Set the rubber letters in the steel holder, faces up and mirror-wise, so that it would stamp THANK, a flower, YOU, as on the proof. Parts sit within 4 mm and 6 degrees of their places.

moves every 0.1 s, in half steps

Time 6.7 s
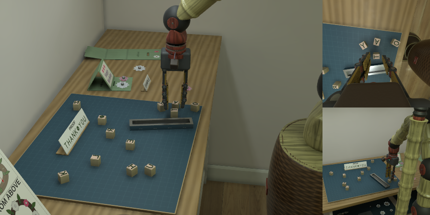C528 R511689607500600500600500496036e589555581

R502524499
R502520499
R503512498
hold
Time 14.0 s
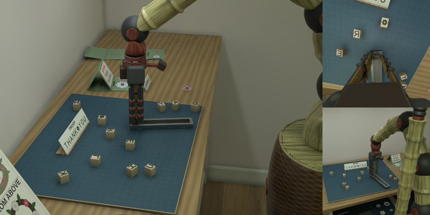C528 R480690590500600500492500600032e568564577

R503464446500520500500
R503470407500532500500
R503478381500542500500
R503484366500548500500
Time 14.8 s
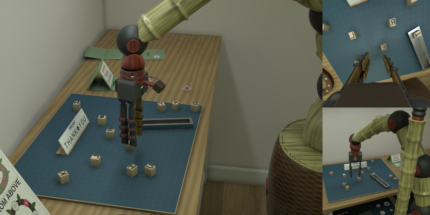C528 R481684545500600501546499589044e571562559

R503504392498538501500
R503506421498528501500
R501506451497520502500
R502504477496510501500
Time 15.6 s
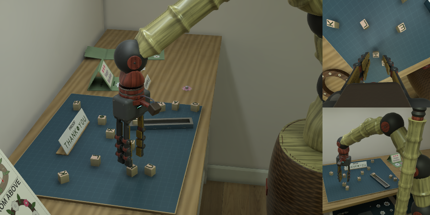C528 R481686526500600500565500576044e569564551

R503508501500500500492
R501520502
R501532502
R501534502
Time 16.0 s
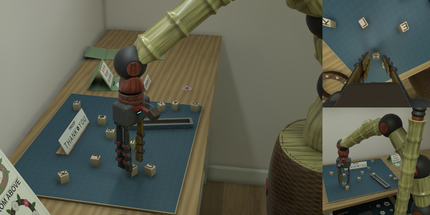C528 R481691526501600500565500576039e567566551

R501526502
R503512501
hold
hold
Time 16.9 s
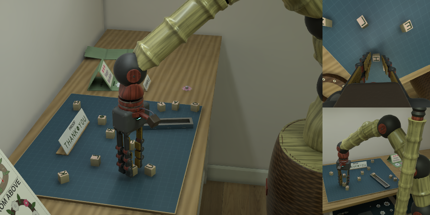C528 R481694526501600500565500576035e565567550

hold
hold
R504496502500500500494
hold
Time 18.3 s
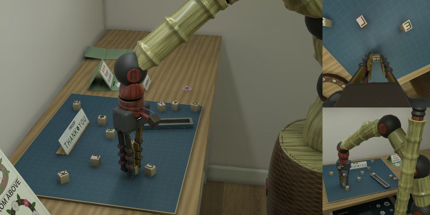C528 R481694526501600500565499576023e565567550

hold
R502484503499498503500
R503472508
R505456530500490500500
R507452555500480500500
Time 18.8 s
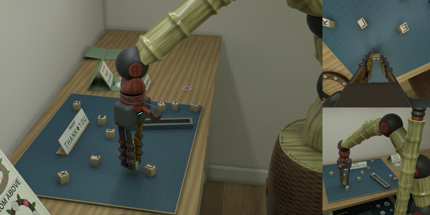C528 R481690528500600500563500578023e568565552

R508452585500470500500
R513458607500464500500
R513466618502460499500
R513474621502458499500
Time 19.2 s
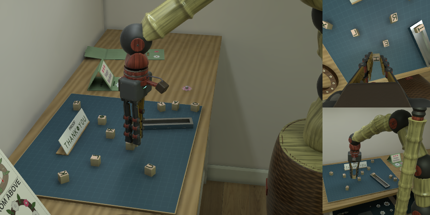C528 R483682548499600499542501591023e574560561

R514484623503458498500
R514490623503458501500
R514500623503458501500
R514506620503458501500
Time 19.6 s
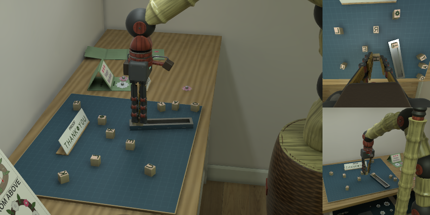C528 R485680572500600499513501599023e577559570

R513520604502464499500
R510530580503472501500
R506534549503484501500
R503526522503492501500
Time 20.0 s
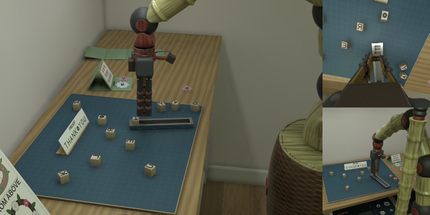C528 R487686589500600499493501600023e575560576

R503514505
R503504501
hold
hold
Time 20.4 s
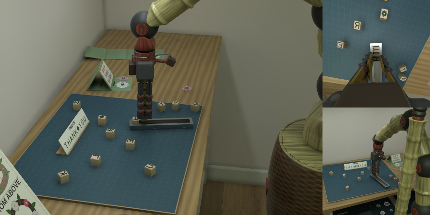C528 R487688590500600500492500600023e574561577

hold
R501498502
R500504500
R500508500
R500510500
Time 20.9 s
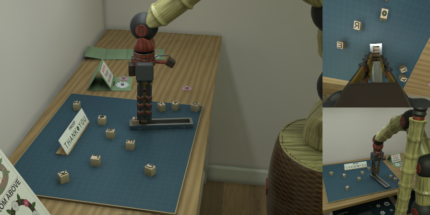C528 R487689590500600500492500600023e573562577

R501508502
R501508502
R502508503
R501508504
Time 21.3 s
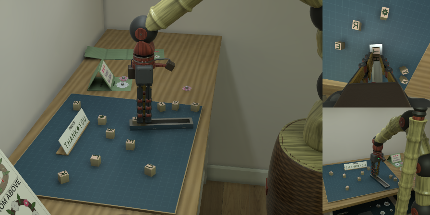C528 R486692590500600500492500600023e572563577

R502508503
R501508502
R503506501
hold
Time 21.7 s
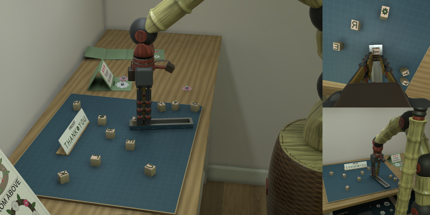C528 R486693590500600500492500600023e571563577

hold
R501498502
hold
hold
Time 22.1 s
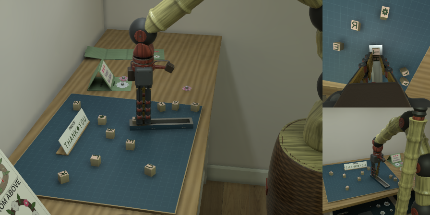C528 R486693590500600500492500600023e571563577

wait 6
R503496501500500500510
R503496501500500500509
hold
hold
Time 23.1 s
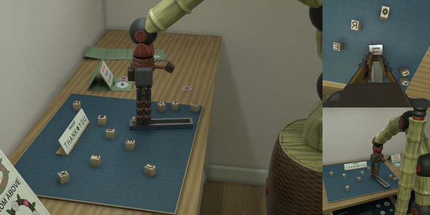C528 R486693590500600500492500600026e571563577

hold
hold
R502494503
R502488503
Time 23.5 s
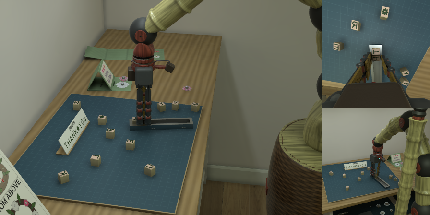C528 R486693590500600500492500600032e571563577

R508478509500502500504
R524464525500508500500
R542456546500518500500
R562458569500526500500
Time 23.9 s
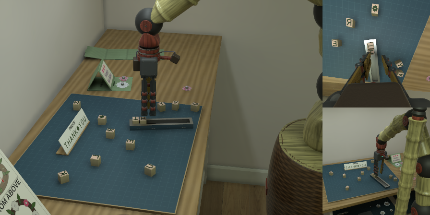C528 R492686596500600500500500600036e577560578

R574470583500532500500
R578482590500534500500
R576492586500532500500
R568500575502528499500
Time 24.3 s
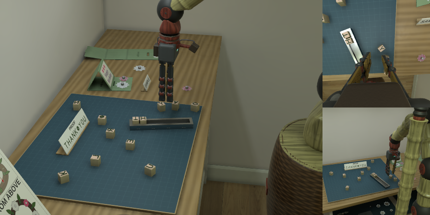C528 R507683614499600499523501597036e588555583

R553508559501522497500
R533514536501514497500
R517514518502508499500
R506506506
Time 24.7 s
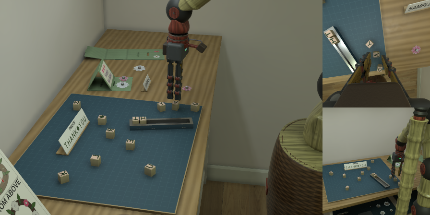C528 R513686620500600499532501595036e590555585

hold
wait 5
R502498499
hold
hold
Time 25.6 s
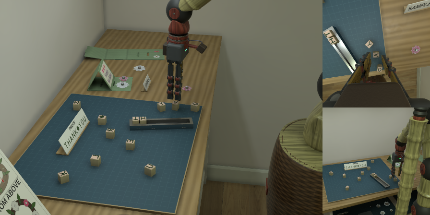C528 R513686620500600500532500595036e590555585

R502498499
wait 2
R500506500
R500516500
R500522500500502500500
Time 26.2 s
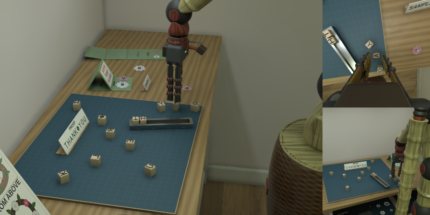C528 R512688620500600500532500595036e589556586

R502520499
R503518501
R504516499
R503514501
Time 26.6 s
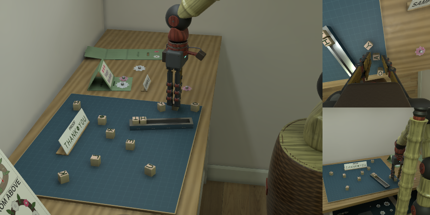C528 R512692620500600500533500595036e587557587

R502510499
R502506499
hold
hold
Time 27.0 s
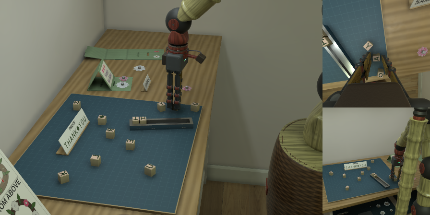C528 R512694620500600500533500595036e586558587

R500496500500500500484
hold
hold
R503496501
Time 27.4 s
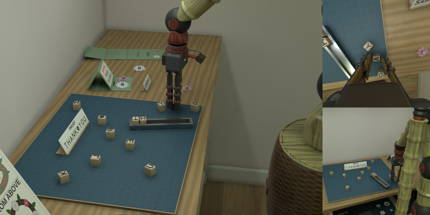C528 R512694620500600500533500595031e586558587

hold
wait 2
R502496499500500500495
hold
hold
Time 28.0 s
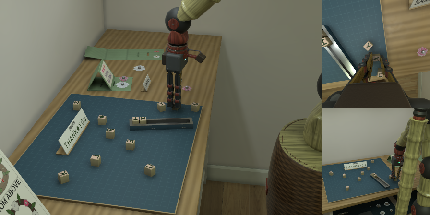C528 R512694620500600500533500595023e586558587

hold
hold
hold
hold
R502488499
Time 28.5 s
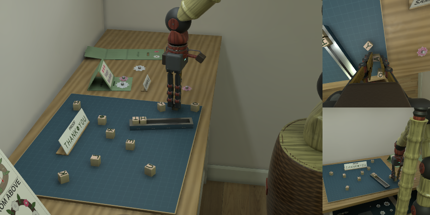C528 R512694620500600500533500595023e586558587

R501474497500498500500
R492456484500494500500
R481446467500488500500
R461450442500478500500
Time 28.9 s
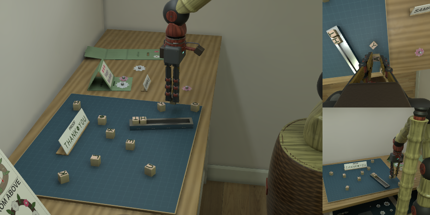C528 R509686616500600500527500596023e588556584

R447464420500468500500
R439484408500464500500
R439500408498464501500
R449512419498468501500
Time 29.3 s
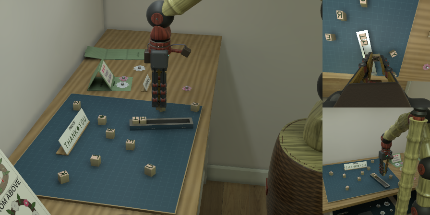C528 R497683598500600501503499600023e584557579

R460518435498474501500
R475520459498484501500
R488518479498492501500
R498512494
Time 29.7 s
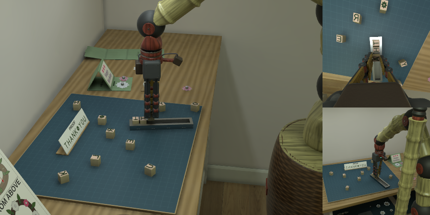C528 R492688590501600500492500600023e578559576

hold
R502498503498500501500
hold
hold
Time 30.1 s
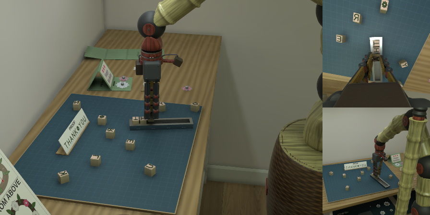C528 R492688590500600500492500600023e578559576

hold
hold
R503496501
R504496502
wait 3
R500498500
R497502499
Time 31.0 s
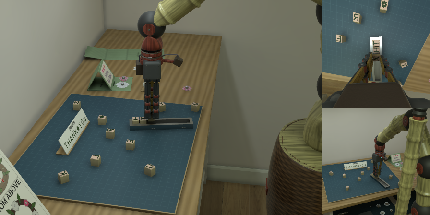C528 R492688590500600500492500600023e578559576

R496506501
R497508502
R499508503
R502508503
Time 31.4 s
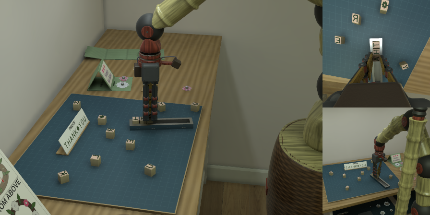C528 R491690590500600500492500600023e576560577

R502508503
R502510503
R501510504
R501508502
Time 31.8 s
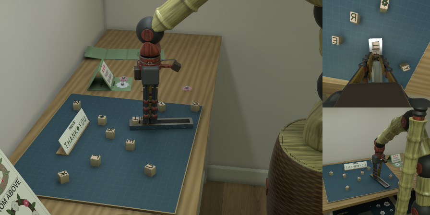C528 R491693591500600500492500600023e575561577

R501506502
hold
R501498502
hold
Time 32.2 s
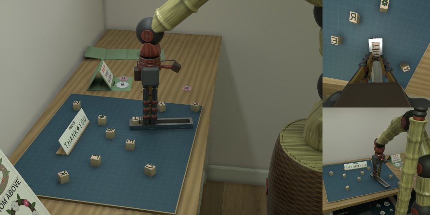C528 R491693591500600500492500600023e574562577

hold
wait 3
R501498502500500500510
R502498503501500502509
hold
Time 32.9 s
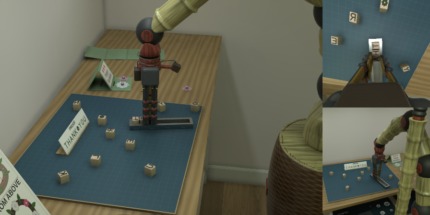C528 R491693591500600500492500600026e574562577

hold
R503494501500500500500
hold
hold
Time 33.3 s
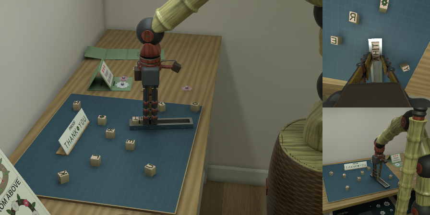C528 R491693591500600500492500600032e575561577

R501486502
R498472504500500500512
R476460514500502500500
R447458528500504500500
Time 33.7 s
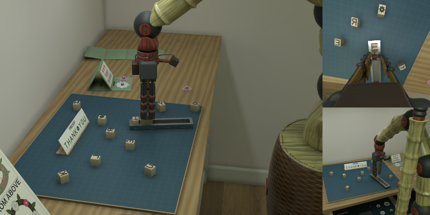C528 R488687592500600500493500600032e575561577

R410468545500508500500
R387480558500510500500
R376492563500512500500
R372498563500512500500
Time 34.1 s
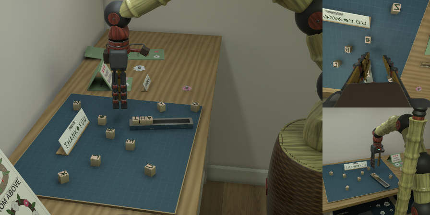C528 R464684603501600500500500600044e560570582

R373502565499512503500
R376506563499510503500
R390506555502510503500
R408506546502508503500
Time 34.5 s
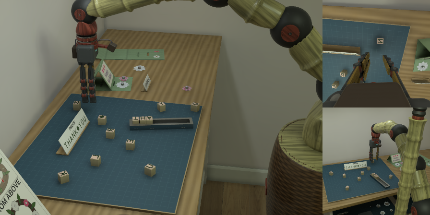C528 R439686615501600500507500600044e540590590

R437504532502506503500
R461502521499504503500
R482498509
hold
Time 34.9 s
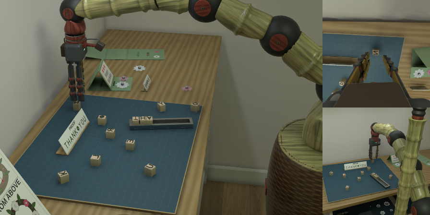C528 R431686619501600499510501600044e533602593

R502498499501500502500
hold
hold
hold
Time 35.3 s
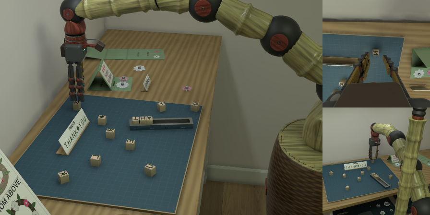C528 R431687619500600500510500600044e533602593

hold
R504496499
R504496499500500500492
R500500500
R494506502
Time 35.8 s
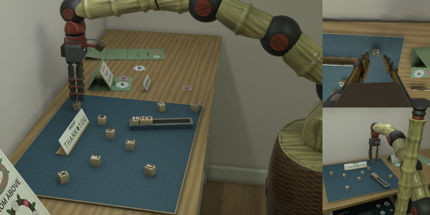C528 R431687619500600500510500600044e532602593

R489514502500502500500
R488518500
R494520499
R502520499
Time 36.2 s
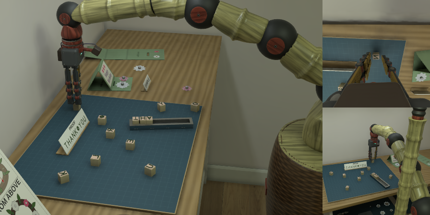C528 R428691619501600500511500599036e530607594

R504518499
R503514501
R503508501
hold
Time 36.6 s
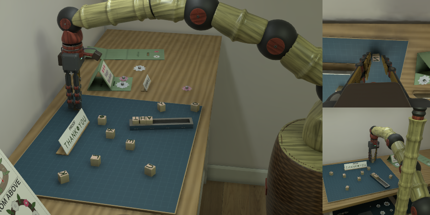C528 R429694619500600500511500599036e530608594

hold
R504496499501500502484
hold
hold
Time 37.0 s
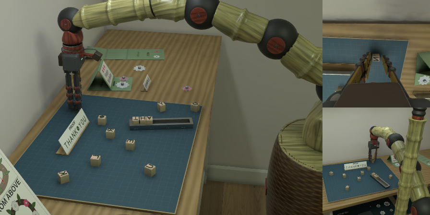C528 R429694619500600500511500599036e530607593

hold
hold
hold
hold
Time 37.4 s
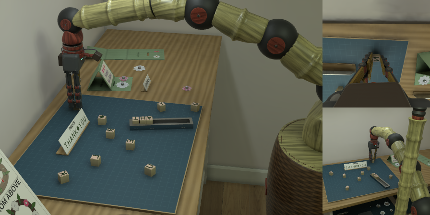C528 R429695619500600500511500599024e530607593

hold
hold
R503496501500500500496
hold
hold
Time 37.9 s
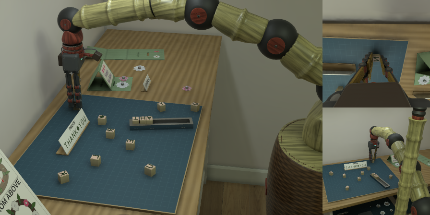C528 R429694619500600500511500599023e530607593

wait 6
R506496498
hold
R503496498
hold
